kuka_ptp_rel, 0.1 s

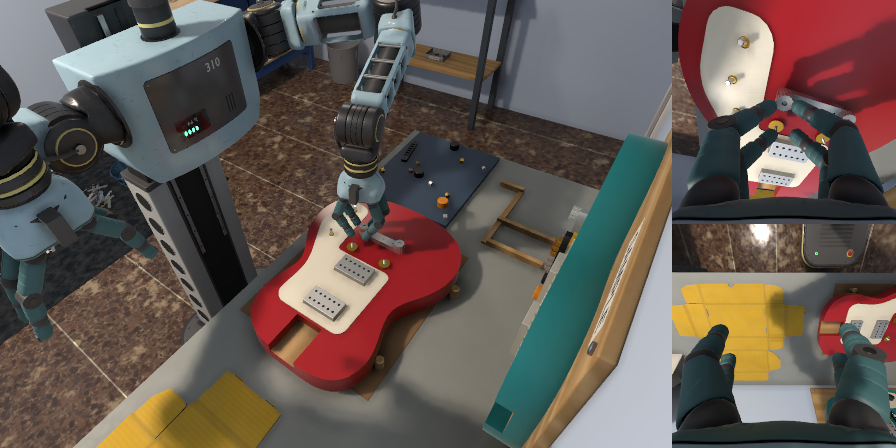R joints 0 109 28 113 -61 107 122, 354 -361 321, 0 0 -100, 0 100 0, 112, tips 19 -66 131, 19 66 131, -19 66 131, -19 -66 131. L joints 100 32 -108 110 -86 70 92, 424 62 81, 3 -8 -100, 96 29 0, 14, tips 19 15 131, 19 -15 131, -19 -15 131, -19 15 131. Torso joints 674. Base. Camera 776 -415 684, -47 53 -71, 80 60 -7

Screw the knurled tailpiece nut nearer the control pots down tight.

L: PTP_REL {A1 0.16, A2 -0.18, A3 -0.17, A4 -0.07, A5 -0.52, A6 0.36, A7 9.04}
L: GRIP(14.4)
